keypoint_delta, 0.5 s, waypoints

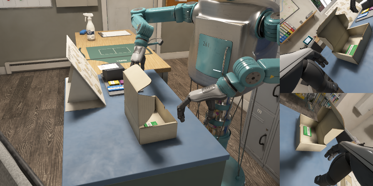R -8 443 1073, 0 100 0, -45 0 -90, 62, tips 15 8 124, 21 85 125, 4 85 125. L 178 427 659, -13 99 2, 98 14 -13, 61, tips 15 -9 124, 21 -85 125, 4 -85 125. Base. Camera 1430, 0 45 89, 100 0 0

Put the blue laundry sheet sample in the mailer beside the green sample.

R399519595452500512547500487t500500500i500500500m500500500 L500500500504501499496500500t500500500i500500500m500500500 B500500500
